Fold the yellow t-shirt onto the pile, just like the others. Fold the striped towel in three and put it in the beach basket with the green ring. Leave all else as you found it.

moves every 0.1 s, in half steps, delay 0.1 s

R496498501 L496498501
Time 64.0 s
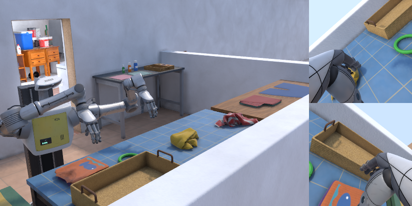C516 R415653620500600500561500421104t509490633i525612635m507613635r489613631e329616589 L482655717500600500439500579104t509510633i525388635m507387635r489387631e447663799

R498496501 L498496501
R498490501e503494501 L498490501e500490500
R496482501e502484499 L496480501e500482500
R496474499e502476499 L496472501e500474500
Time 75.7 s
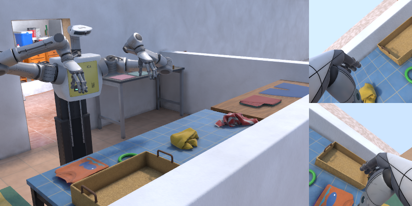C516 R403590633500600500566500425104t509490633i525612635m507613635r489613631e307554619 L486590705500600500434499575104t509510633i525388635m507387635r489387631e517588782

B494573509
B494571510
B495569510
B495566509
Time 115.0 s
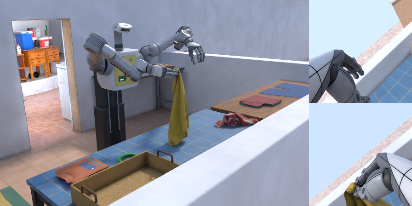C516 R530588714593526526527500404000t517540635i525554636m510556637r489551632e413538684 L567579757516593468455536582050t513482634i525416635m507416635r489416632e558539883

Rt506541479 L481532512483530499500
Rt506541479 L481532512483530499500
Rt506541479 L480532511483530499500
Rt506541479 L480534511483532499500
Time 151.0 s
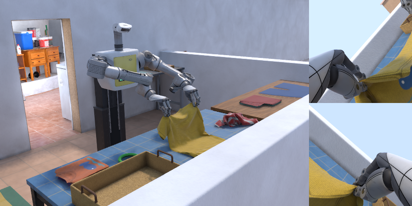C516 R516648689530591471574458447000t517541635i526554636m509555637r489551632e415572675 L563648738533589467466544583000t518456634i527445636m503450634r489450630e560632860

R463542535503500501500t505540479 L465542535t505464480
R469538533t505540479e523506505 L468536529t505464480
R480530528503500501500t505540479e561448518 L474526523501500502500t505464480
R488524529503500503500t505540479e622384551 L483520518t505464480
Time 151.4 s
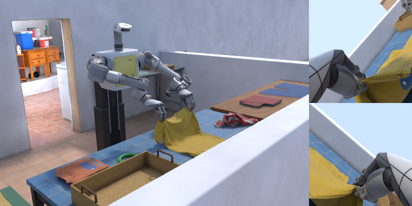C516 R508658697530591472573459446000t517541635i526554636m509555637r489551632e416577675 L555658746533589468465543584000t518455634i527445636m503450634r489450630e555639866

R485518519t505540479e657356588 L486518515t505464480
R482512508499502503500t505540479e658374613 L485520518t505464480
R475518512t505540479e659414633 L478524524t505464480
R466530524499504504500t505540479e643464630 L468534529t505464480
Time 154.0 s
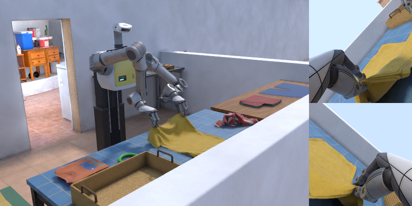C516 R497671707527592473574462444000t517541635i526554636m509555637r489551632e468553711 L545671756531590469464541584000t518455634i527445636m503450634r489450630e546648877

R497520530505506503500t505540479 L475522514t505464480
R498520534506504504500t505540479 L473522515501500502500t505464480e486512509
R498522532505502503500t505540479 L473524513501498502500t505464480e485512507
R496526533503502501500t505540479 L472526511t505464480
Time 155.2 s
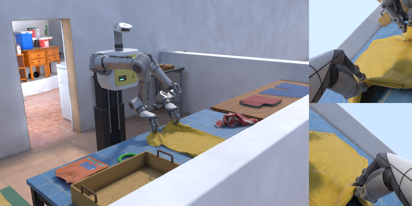C516 R495688725524594476572466440000t517541635i526554636m509555637r489551632e475575714 L530688764530591470462540583000t518455634i527445636m503450634r489450630e533657884

R474524511t505540479 L483522518t505464480
R475522512t505540479e496536495 L483522520t505464480
R473520507t505540479e486536483 L487518519t505464480e493500517
R468512498t505540479 L492512520t505464480
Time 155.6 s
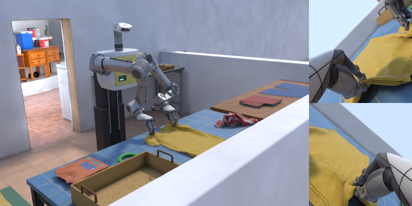C516 R490693728524594476572466440000t517541635i526554636m509555637r489551632e475583713 L527693768530591470462540583000t518455634i527445636m503450634r489450630e529659888

R463508491t505540479e494516496 L495506518t505464480
R461506491t505540479e504510507 L496506520t505464480
R463504491t505540479e515504520 L497506522t505464480
R463506491t505540479e519506527 L497506522t505464480
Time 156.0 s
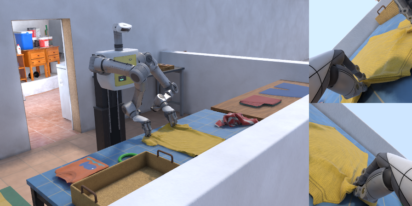C516 R483695727524594476572466440000t517541635i526554636m509555637r489551632e473587712 L526695772530591470462540583000t518455634i527445636m503450634r489450630e528658892

R473504494t505540479e514508523 L497504516t505464480
R484502497t505540479e506506511 Lt505464480
Rt505540479 Lt505464480
Rt505540479 L497498499t505464480
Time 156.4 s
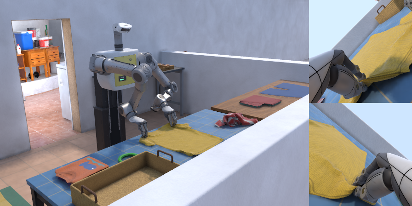C516 R478696725524594476572466440000t517541635i526554636m509555637r489551632e476589716 L526696775530591470462540583000t518455634i527445636m503450634r489450630e527657895

Rt505540479 Lt505464480
Rt505540479 Lt505464480
Rt505540479 Lt505464480
Rt505540479 L496498499t505464480
Rt505540479 Lt505464480
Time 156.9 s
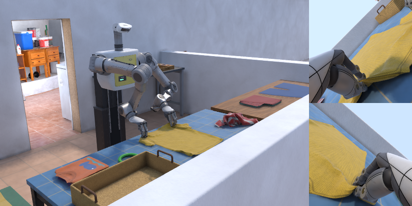C516 R477696725524594476572466440000t517541635i526554636m509555637r489551632e476589716 L526696775530591470462540583000t518455634i527445636m503450634r489450630e527657895

Rt505540479 Lt505464480
Rt505540479 Lt505464480
Rt505540479 Lt505464480
Rt505540479 Lt505464480
R491498505503502503500t505540479e492496488 L492500507503496503500t505464480
R484500509508504506500t505540479e484496478 L485500513505492509500t505464480
R479500513510504505500t505540479e483496474 L482498516506490511500t505464480
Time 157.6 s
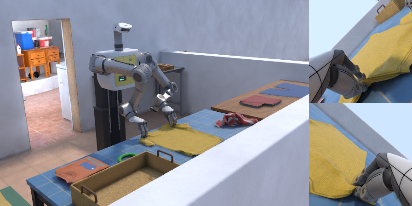C516 R477696726523594476572467439000t517541635i526554636m509555637r489551632e476588716 L525697776529591471461539583000t518455634i527445636m503450634r489450630e526657895

R481500512510504505500t505540479e481498475 L483498514505490509500t505464481
R488500508t505540479e489498485 L490498508504494505500t505464481
Rt505540479e496498493 L495500504t505464480
R498498501t505540479 Lt505464480
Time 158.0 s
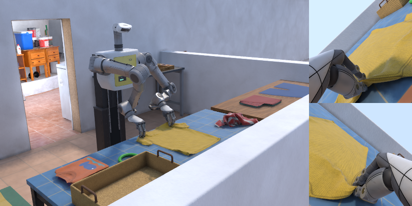C516 R474697728519596482571474435000t517541635i526554636m509555637r489551632e473588711 L522697779525594476453533582000t518455634i527445636m503450634r489450630e524659895

Rt505540479 Lt505464481
Rt505540479 Lt505464481
Rt505540480r500501500 Lt505464481i492524488
Rt503528487i496488494m497493494r499507501 Lt502476488i495514493m503501497r500492502
Rt500504497i499507500m498511500r499519502 Lt499500497i499495499m503488501r500478504
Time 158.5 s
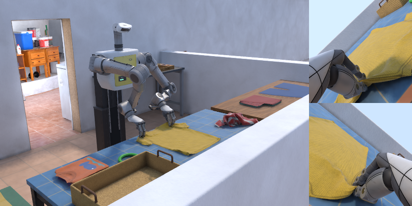C516 R474697728519596482571474435000t517541635i526554636m509555637r489551632e472588711 L523697779525594476453533582000t518455634i527445636m503450634r489450631e524658895

Rt498486500i501520500m498516500r500520500 Lt497518500i499487499m502480501r500479501
Rt497481500i500519500m499518499 Lt496522501i498481499m501482501
Rt497481501i499517499m499514499r501508498 Lt497520502i499482500m501483501r500492498
Rt499493500i499507500m499507499r500506499 Lt499508500i499491500m501491500r500494499
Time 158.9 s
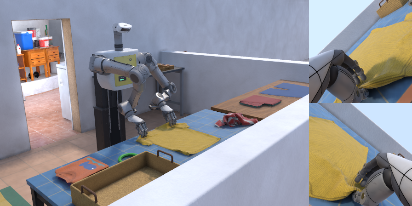C516 R474697728519596482571474435028t515528634i526573636m507572636r489572632e472588711 L523697779525594476453533582026t515471634i525429635m506430635r489429632e524658895

Ri500501500 Lt500501500m501496500
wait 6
R497500499
hold
hold
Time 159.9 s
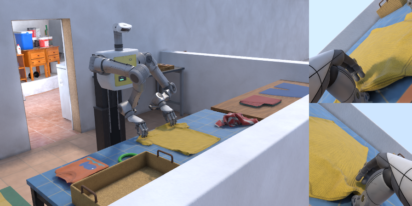C516 R474697728519596482571474435035t514525634i525576636m506576635r489577631e472588711 L523697779525594476453533582035t514475634i525423635m507424635r489423631e524658895

hold
R492486502 L495486504
R490472508 L492472507498500501500
R489466510501500502500 L490466508
R492464507 L494464506501500502500
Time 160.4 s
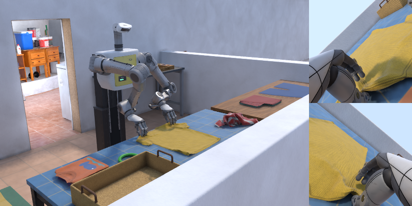C516 R473694729519596482571474435035t514525634i525576636m506576635r489577631e473586711 L522694779525594476453533582035t514475634i525423635m507424635r489423631e524658896

R501452491504498505500 L512452498504504507500e542476488
R510438474509496510500 L535438491508506510500e571456479
R516430465512496511500 L546428485508508512500e582442475
R515428468510496511500e447368473 L544426486509508514500e582432475
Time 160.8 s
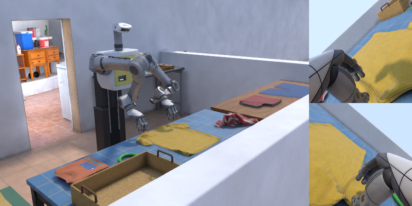C516 R473684727515598485573479435035t514525634i525576636m506576635r489577631e471572709 L525684779520595478453529584035t514475634i525423635m507424635r489423631e532653894

R513428468510494511500e421378458 L542426488509508514500
R513430468512494511500e403388454 L544426488510510511500
R514438470509494508500e405410461 L548424485509518508500
R514446470506494504500e417432472 L549424484508526504500
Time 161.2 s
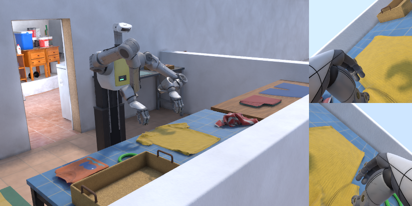C516 R476669721507600493577490437035t514525634i525576636m506576635r489577631e456546702 L535669777509598483457519588035t514475634i525423635m507424635r489423631e549637890

R515450470503492503500e426444480 L554426485509530501500
R515452470501492502500e429450483 L555424487509532501500
R514454470501492502500e433456488 L554424485507530502500
R512452471503492503500e435458494 L552424485507530502500
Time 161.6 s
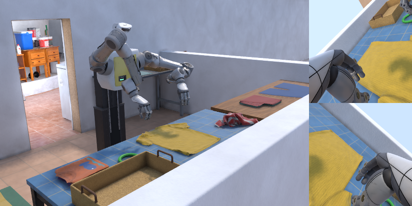C516 R480658714504600496581494441035t514525634i525576636m506576635r489577631e440533697 L546653773504599489477512597035t514475634i525423635m507424635r489423631e562611889

R512452471503492503500e440460496 L554424485507530502500
R512452471503492503500e446464501 L553424483509530501500
R514452470503492503500e451468505 L553424483509530501500
R514452470503494501500e459468511 L551424483507530502500e514452464
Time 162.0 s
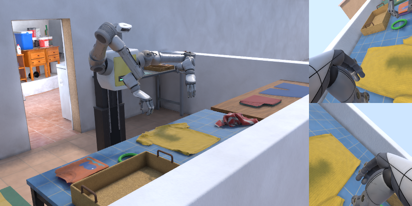C516 R483649708502600498584497446035t514525634i525576636m506576635r489577631e426524696 L558638770501600494499506600035t514475634i525423635m507424635r489423631e567589886

R512454473503494501500e469468514 L552424485507530502500
R513456475501492504500e478470518 L546430487506530500500
R507470483 L527454491504520501500
hold
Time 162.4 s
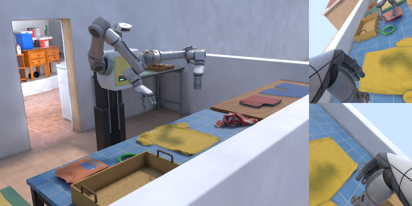C516 R486639702500600500587500451035t514525634i525576636m506576635r489577631e418516699 L570622767500600499521501598035t514475634i525423635m507424635r489423631e570580879

R498498501
hold
hold
hold
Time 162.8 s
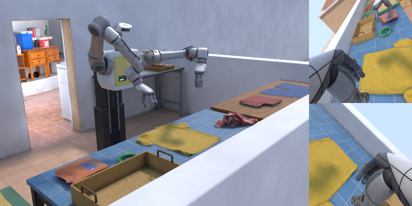C516 R487637701499600500587500451035t514525634i525576636m506576635r489577631e418515700 L571620766499600499524501597035t514475634i525423635m507424635r489423631e570579877

hold
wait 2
L512516471498510492500t499503500i500497500m499497500r500496500
L527534441494520487500
L535542426493522485500r500497500
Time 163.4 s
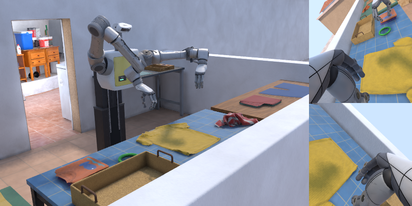C516 R487637702499600500587500451035t514525634i525576636m506576635r489577631e418515700 L573623762502600498529501596038t514476634i525422635m506422635r489421631e571581875

L535542426493522485500
L533542428491524484500t500501500
L534540430491524484500
L534540430491522484500
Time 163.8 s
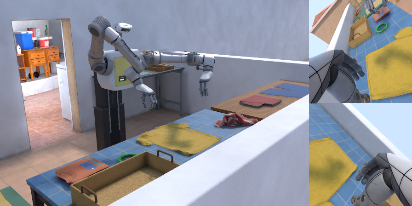C516 R487638701499600500587500451035t514525634i525576636m506576635r489577631e418515700 L582632746511599492545502589041t514478634i525421635m506421635r489420631e573589859

L534540430491522484500
L535542428491524484500
L535542428493524483500
L536542429492522482500e482518411
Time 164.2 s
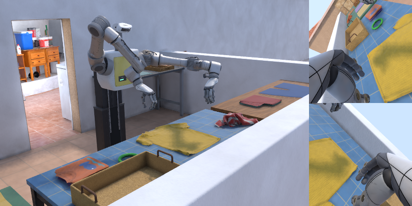C516 R487638701499600500587500451035t514525634i525576636m506576635r489577631e418515700 L590641731519597483560502580041t514478634i525420635m506421635r489420631e572596843

L533538434491520484500
L521522460494514489500
hold
hold
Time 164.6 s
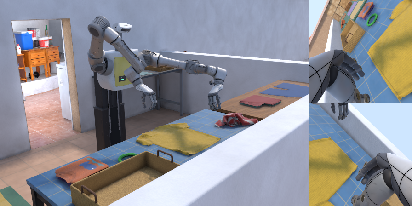C516 R487638701499600500587500451035t514525634i525576636m506576635r489577631e418515700 L596648719524594477570500572041t514478634i525420635m506421635r489420631e568600827

L497496503
hold
hold
L499498498
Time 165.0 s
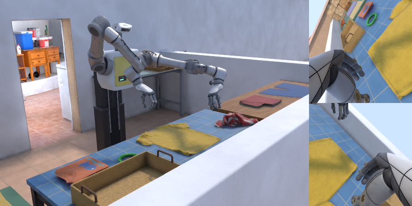C516 R487637701499600500587500451035t514525634i525576636m506576635r489577631e418515700 L596648719525594477570499572041t514478634i525420635m506421635r489420631e568600827

L500496500
hold
hold
hold
